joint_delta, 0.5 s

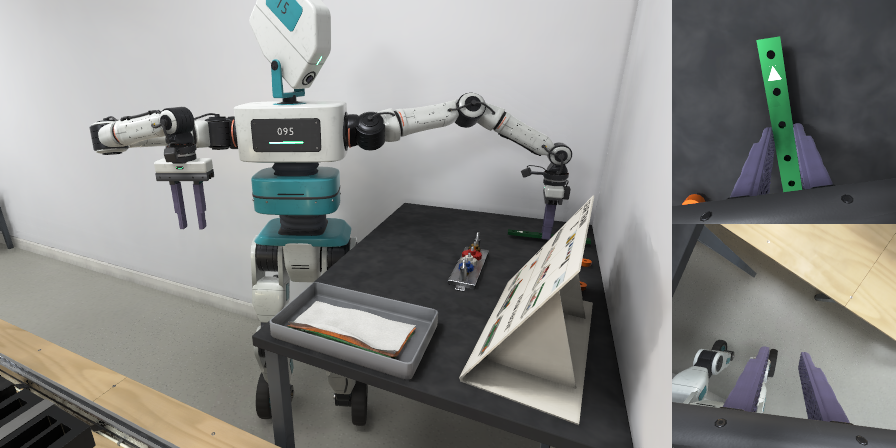R joints 94 51 -80 120 99 -100 67, 382 -203 183, 0 -1 -100, 4 -100 1, 40. L joints 50 110 -109 48 -37 62 -5, 24 809 29, 0 0 -100, -96 29 0, 26. Torso joints 393. Base. Camera 1315 287 538, -93 -12 -35, -11 99 -3

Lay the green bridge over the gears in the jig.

L436627653693399509509474 B500500500
